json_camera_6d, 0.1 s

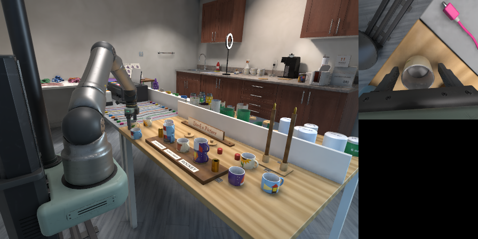R -294 37 1252, -1 95 31, 14 -31 94, 85. Base. Camera 455, 1 -95 -31
{"arm": {"position": [-0.294, 0.037, 1.252], "rotation": [-0.990, -0.057, 0.131, 0.142, -0.307, 0.941], "gripper": 0.085}, "base": [0.000, 0.000, 0.000]}

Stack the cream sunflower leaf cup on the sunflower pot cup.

{"arm": {"position": [-0.294, 0.036, 1.252], "rotation": [-0.990, -0.057, 0.131, 0.142, -0.307, 0.941], "gripper": 0.045}, "base": [0.000, 0.000, 0.000]}
